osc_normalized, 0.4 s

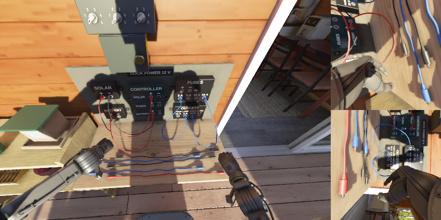R 355 -309 82, 58 -54 -61, 79 56 26, 12, tips 13 22 105, 12 58 105, 5 36 62, -8 33 56, -18 32 50. L 443 298 68, 34 61 -72, -75 64 19, 11, tips 12 -23 104, 13 -56 105, 5 -37 63, -9 -34 55, -18 -32 50. Base. Camera 131 -4 655, 70 -4 -71, -6 -100 0

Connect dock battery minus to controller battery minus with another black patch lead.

[0.310, 0.020, -0.200, 0.017, 0.227, -0.381, 0.71, 0.000, 0.000, 0.000, 0.000, 0.000, 0.000, 0.000, 0.000, 0.000, 0.000, 0.000, 0.000, 0.000, 0.000, 0.000, -0.075, -0.262, -0.095, -0.025, -0.179, 0.405, 0.72, 0.000, 0.000, 0.000, 0.000, 0.000, 0.000, 0.000, 0.000, 0.000, 0.000, 0.000, 0.000, 0.000, 0.000, 0.000, 0.000, 0.000, 0.000]
